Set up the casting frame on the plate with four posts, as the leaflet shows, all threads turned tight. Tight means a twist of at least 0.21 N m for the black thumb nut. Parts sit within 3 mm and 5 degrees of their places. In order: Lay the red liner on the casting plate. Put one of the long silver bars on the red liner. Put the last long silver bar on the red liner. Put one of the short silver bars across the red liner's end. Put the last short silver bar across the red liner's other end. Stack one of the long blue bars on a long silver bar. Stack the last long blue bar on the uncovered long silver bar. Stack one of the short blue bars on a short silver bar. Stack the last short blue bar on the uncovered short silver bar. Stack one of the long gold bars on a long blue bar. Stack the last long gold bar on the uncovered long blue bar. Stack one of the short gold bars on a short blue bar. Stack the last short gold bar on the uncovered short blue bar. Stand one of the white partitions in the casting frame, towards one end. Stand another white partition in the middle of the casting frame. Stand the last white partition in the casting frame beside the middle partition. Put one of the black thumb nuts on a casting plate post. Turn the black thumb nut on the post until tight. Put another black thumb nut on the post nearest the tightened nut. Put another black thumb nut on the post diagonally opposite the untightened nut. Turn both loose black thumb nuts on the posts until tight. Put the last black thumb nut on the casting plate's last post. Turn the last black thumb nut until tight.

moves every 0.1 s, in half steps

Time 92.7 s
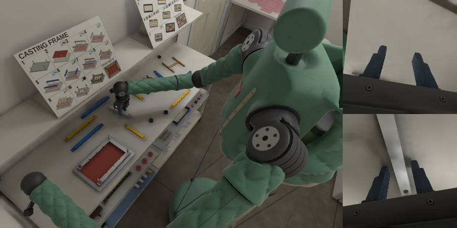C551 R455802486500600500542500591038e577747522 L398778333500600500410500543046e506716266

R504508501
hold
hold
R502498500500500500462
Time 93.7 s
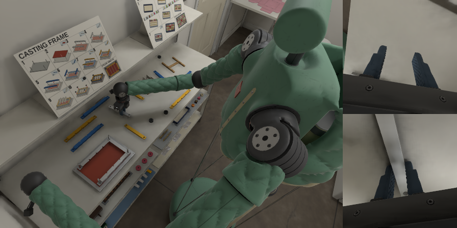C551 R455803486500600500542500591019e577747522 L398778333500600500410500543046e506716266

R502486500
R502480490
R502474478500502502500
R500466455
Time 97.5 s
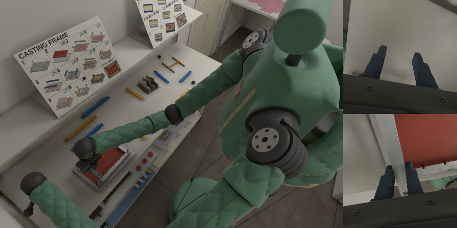C551 R433782374500600500556500583019e535748448 L398778333500600500410500543046e506716266

R493500484
R495498491
R498498498
R500500500
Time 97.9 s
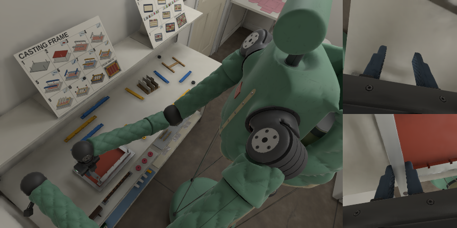C551 R431783372500600500556500583019e534747446 L398778333500600500410500543046e506716266

R502504502
R504510503
R504514501
R502518500
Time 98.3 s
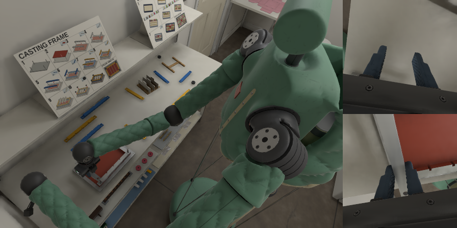C551 R431786372500600500556500583019e535747446 L398778333500600500410500543046e506716266

R502520502
R502520502
R502516500
R502512502
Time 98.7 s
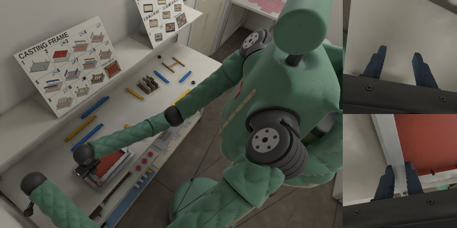C551 R431791372500600500556500583019e535748445 L398778333500600500410500543046e506716266

R504508503
R504510503
hold
hold
R504504503
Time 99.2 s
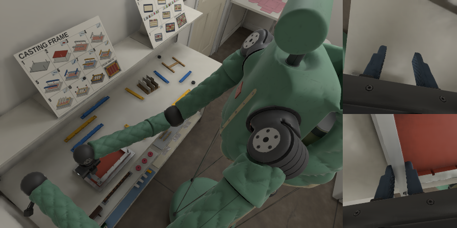C551 R431791372500600500556500583019e535748445 L398778333500600500410500543046e506716266

R504496503
R504490503
R504486503
R504486503
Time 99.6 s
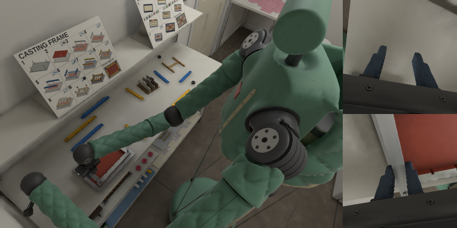C551 R431790372500600500556500583019e535748445 L398779333500600500410500543046e506716266

R504490503
hold
hold
hold
hold
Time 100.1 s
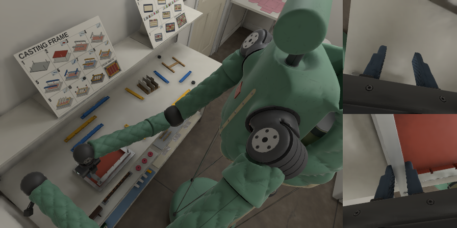C551 R431789372500600500556500583019e535748445 L398778333500600500410500543046e506716266

R502502500
R502508500
R502512500
R502510502
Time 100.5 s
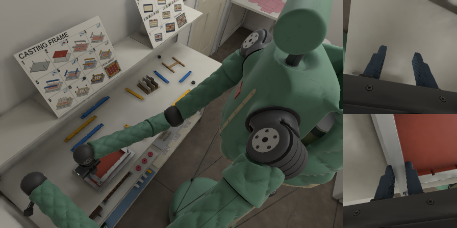C551 R431791372500600500556500583019e535748445 L398778333500600500410500543046e506716266

R502510502
Re486492498
hold
hold
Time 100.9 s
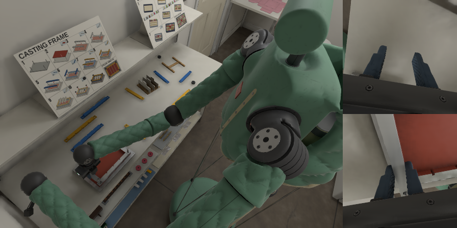C551 R431791372500600500556500583019e535747446 L398778333500600500410500543046e506716266

R504502503
R504494503
R502488502
R500484502
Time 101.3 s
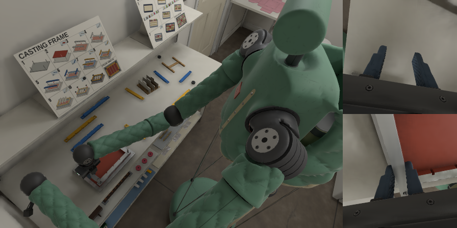C551 R431790372500600500556500583019e535748446 L398779333500600500410500543046e506716266

R496486501
R494490501
hold
hold
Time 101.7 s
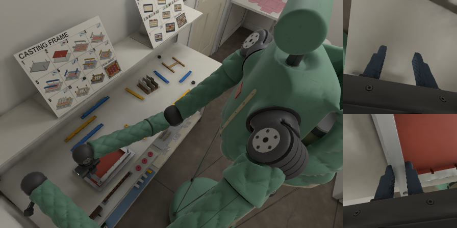C551 R431789372501600500556500583019e534747445 L398778333500600500410500543046e506716266

R502492502
R508492503
hold
R504496503
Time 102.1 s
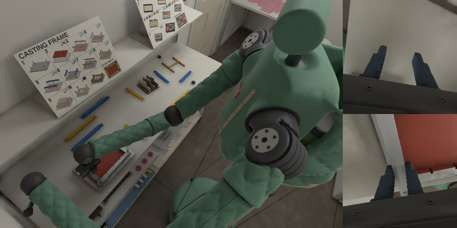C551 R432789372500600500556500583019e535748446 L398779333500600500410500543046e506716266

R502494500
R502494500
hold
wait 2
R502498502
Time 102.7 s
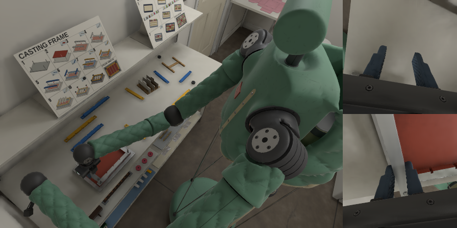C551 R431789372500600500556500583019e535748446 L398778333500600500410500543046e506716266

R502502502
R502508500
R502512500
R504510501
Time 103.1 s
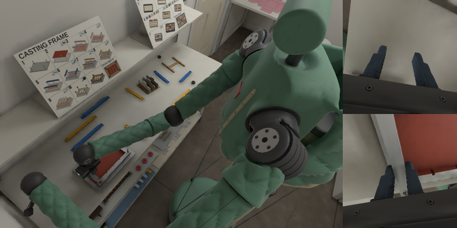C551 R431791372500600500556500583019e535748446 L398778333500600500410500543046e506716266

R504504503
hold
hold
R502496500
R502498500
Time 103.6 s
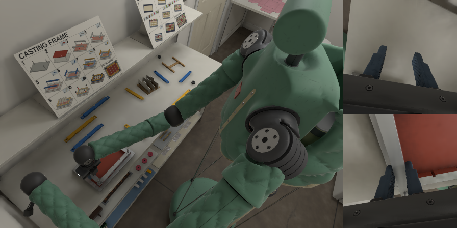C551 R431792372500600500556500583019e535748446 L398778333500600500410500543046e506716266

R502504500
R502514500
R500522498
R500526498
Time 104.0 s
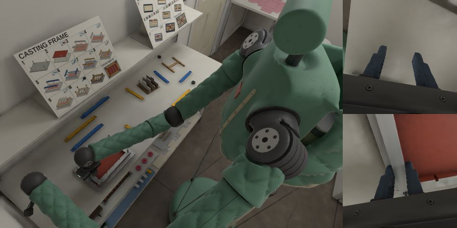C551 R431797372500600500556500583019e536748445 L398778333500600500410500543046e506716266

R500520498
R500510498
R500502498
hold
hold
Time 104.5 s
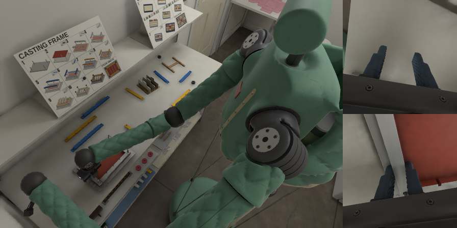C551 R431799372500600500556500583019e536748444 L398778333500600500410500543046e506716266

R500500498500500500510
hold
R500500498498500502507
R502498500
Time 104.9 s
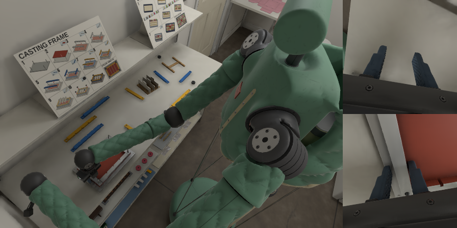C551 R431800372500600500556500583029e536748444 L398779333500600500410500543046e506716266

R504490503
R504480503500500500500
R503466505500500500507
R501452504500498500500
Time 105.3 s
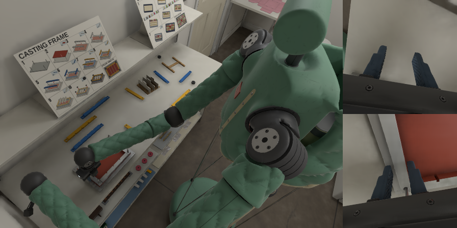C551 R431795372500600500556500583026e536748445 L398778333500600500410500543046e506716266

R496442513502492502509e472480509
R487438530503486505500e467478527
R477440553505476507500
R467450573507464509500
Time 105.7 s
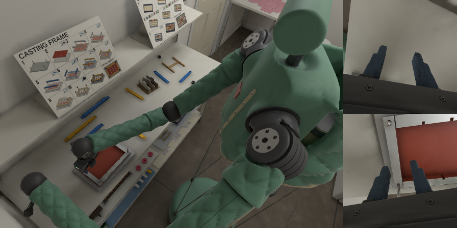C551 R428784378497600502547500588035e532746452 L398778333500600500410500543046e506716266

R460464592510452512504
R453478608514444513500
R458494612515438509503
R464510615517432507500
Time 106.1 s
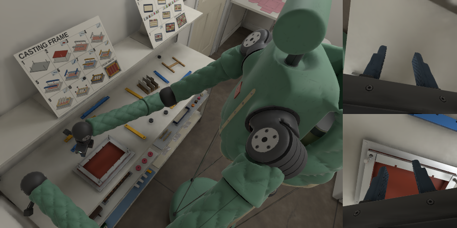C551 R418780400486599508507493599042e527740472 L398778333500600500410500543046e506716266

R474526605514430502500e480458590
R482540602513424494500
R491548596508424487503
R499552587503424480500
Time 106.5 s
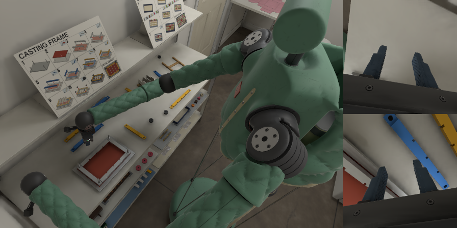C551 R414790424486599508447486584045e525732492 L398778333500600500410500543046e506716266

R499544577498432477500
R498528560493444481500
R498516544493460484500
R500508533494472489500
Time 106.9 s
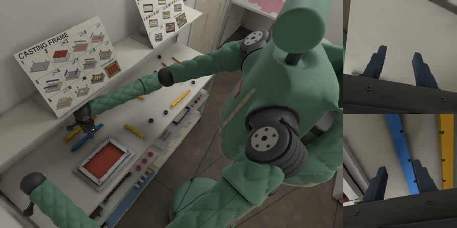C551 R413797436498600501419498558045e523727500 L398778333500600500410500543046e506715266

R501502516495486493500
R503498509498494498500
hold
R502496500
hold
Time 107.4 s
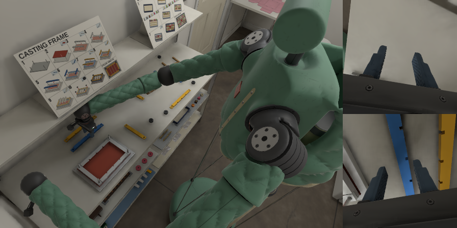C551 R413797437500600500416500554045e523726501 L398778333500600500410500543046e506716266

hold
R496500499500502500496
R492504499500502500492
R490514498500502500500
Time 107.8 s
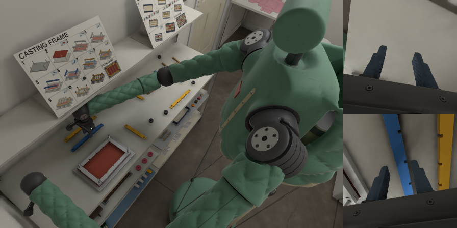C551 R411798437500600500417500555037e522726499 L398778333500600500410500543046e506716266

R494524499
R498524500
R502516502
R502506502
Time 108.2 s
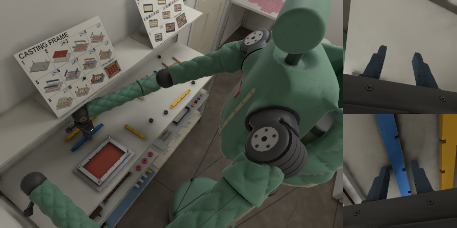C551 R410803437500600500417500556037e521727497 L398778333500600500410500543046e506716266

hold
hold
R504498501500500500463
hold
hold
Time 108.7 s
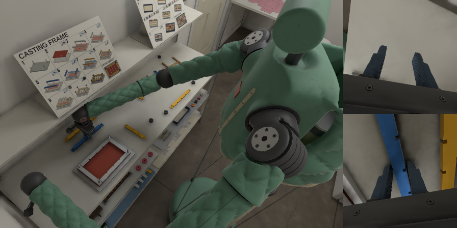C551 R410803437500600500417500556019e521727497 L398778333500600500410500543046e506716266

hold
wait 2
R502492500
R502486500
R507476495502500502500
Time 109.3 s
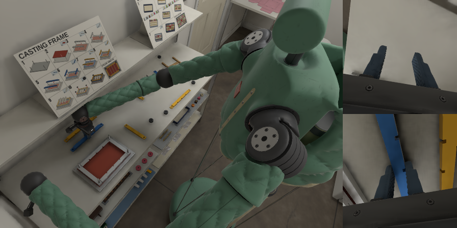C551 R410802436500600500417500556020e521727497 L398778333500600500410500543046e506716266

R515470486503500505500
R527460474507500509500
R537450462508500512500
R550442448508500510500
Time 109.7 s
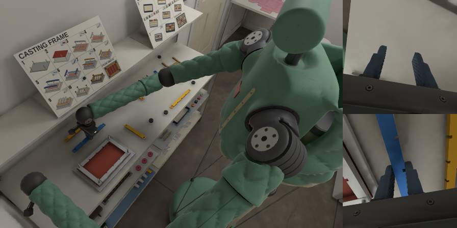C551 R417793429493600505417491556020e524727500 L398778333500600500410500543046e506715266

R558440437507500507500e497502493
R565444430
R574450424
R579466420499500496500
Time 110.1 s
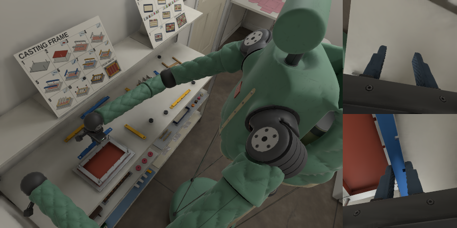C551 R431782414491599508418488555020e526729500 L398778333500600500410500543046e506716266

R585478417495500493500
R588490416492500490500
R584502423492500490500
R573506431493500491500
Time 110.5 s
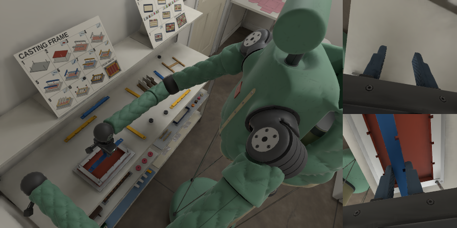C551 R449781396497600503417496556020e530736494 L398778333500600500410500543046e506716266

R560506446495500493500
R541504464495500495500
R526502478
R514498492
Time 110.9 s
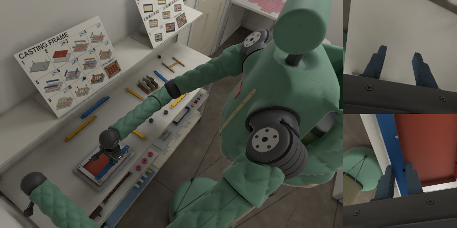C551 R456783389500600500417500556020e533740489 L398778333500600500410500543046e506716266

R506496499
hold
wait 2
R502498500
R502502502
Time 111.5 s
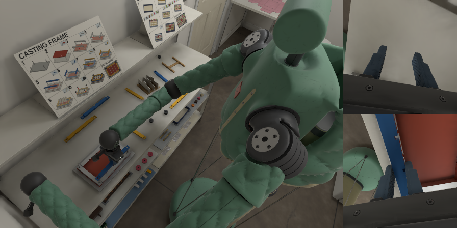C551 R457783388500600500417500556020e533740489 L398778333500600500410500543046e506716266

R502506502
R502512502
R502516500
R504518503
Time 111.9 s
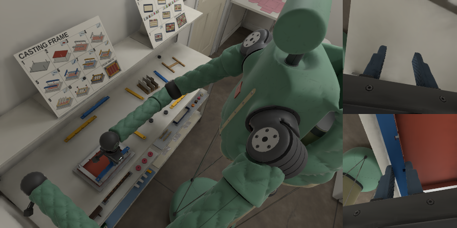C551 R456786388500600500417500556020e534741489 L398778333500600500410500543046e506716266

R504520503
R502516502
R502508500
R502504500
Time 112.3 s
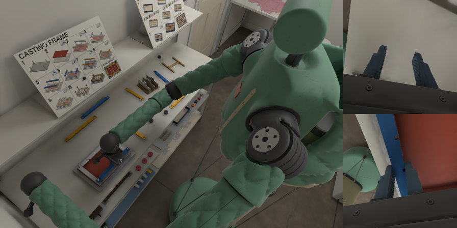C551 R457790389501600501417500556020e534742488 L398778333500600500410500543046e506716266

hold
hold
hold
R504504501
R504512501
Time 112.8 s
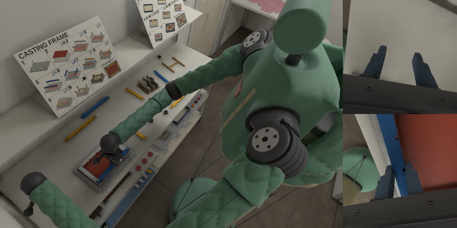C551 R457790389500600501417500556020e535742488 L398778333500600500410500543046e506716266

R506518499
R506522499
R506514499
R506510499500500498510
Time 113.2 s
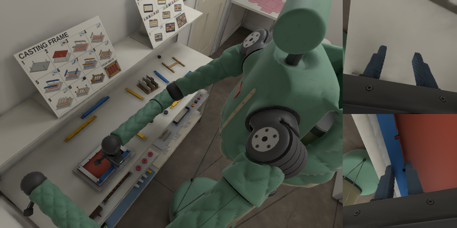C551 R457794388499600499417499556020e537743488 L398778333500600500410500543046e506716266

hold
R506500499502500498503
R502494502
R502492502500500498505
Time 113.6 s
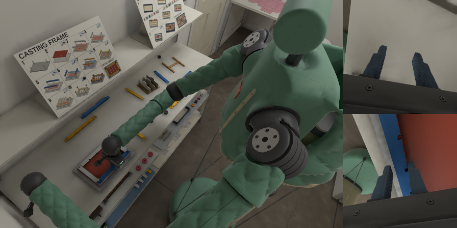C551 R457795388500600500417500556027e537743488 L398778333500600500410500543046e506716266

R502484502
R501472504500502500508e484488499
R502460513500508502500
R502452525500516500500
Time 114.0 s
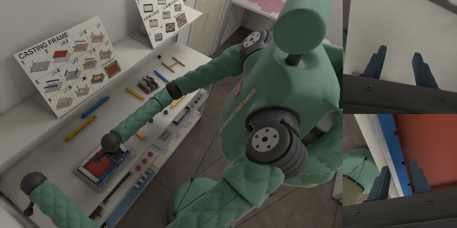C551 R457789390500600500420500560035e535742489 L398778333500600500410500543046e506716266

R502450545500532500500
R501452565500548502505
R501466589502564502500
R500478606502576502504
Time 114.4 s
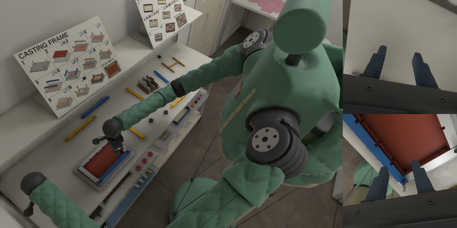C551 R457781405499600500449499586044e542744496 L398778333500600500410500543046e506716266

R498488615500584502500
R498494619500588502503
R494502617501590504500
R491508608501588504504
